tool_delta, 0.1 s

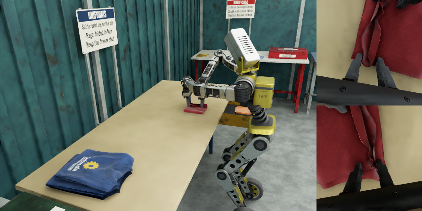R 314 770 1885, 0 99 13, 37 -13 92, 30. L 213 770 1930, 10 99 9, -36 12 -93, 30. Base. Camera 1620, -2 37 93, 100 5 0

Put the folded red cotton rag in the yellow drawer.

R501501500 L500499501501500500500 B500500500
